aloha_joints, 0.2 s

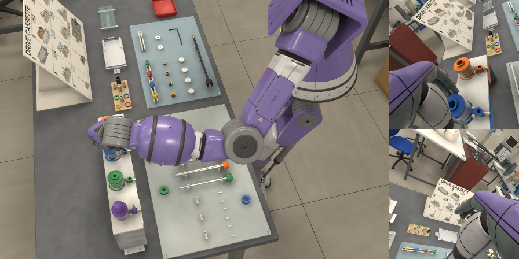R joints 120 24 -78 123 -100 102 -84, 355 3 480, 0 0 -100, 100 0 0, 96, tips 15 -12 123, 21 106 124, 4 106 125, -13 107 122. L joints 34 40 -6 78 65 -75 -44, 492 352 156, -1 1 -100, -77 64 2, 50, tips 15 -14 124, 23 -79 125, 7 -79 125, -10 -40 66. Torso joints 532. Base. Camera 191 943 1141, 6 -57 -82, -99 -11 0
[0.597, 0.706, -0.107, 1.358, 1.130, -1.314, -0.767, 0.52, 0.015, -0.014, 0.124, 0.023, -0.079, 0.125, 0.007, -0.079, 0.125, -0.010, -0.040, 0.066, 2.088, 0.426, -1.357, 2.149, -1.742, 1.788, -1.467, 1.00, 0.015, -0.012, 0.123, 0.021, 0.106, 0.124, 0.004, 0.106, 0.125, -0.013, 0.107, 0.122, 0.532, 0.000, 0.000, 0.000]

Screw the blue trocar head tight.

[0.454, 0.651, -0.029, 1.583, 0.784, -1.229, -0.197, 0.52, 0.015, -0.014, 0.124, 0.023, -0.078, 0.125, 0.007, -0.080, 0.125, -0.010, -0.040, 0.065, 2.085, 0.427, -1.360, 2.148, -1.745, 1.786, -1.468, 1.00, 0.015, -0.012, 0.123, 0.021, 0.106, 0.124, 0.004, 0.106, 0.125, -0.013, 0.107, 0.122, 0.533, 0.000, 0.000, 0.000]
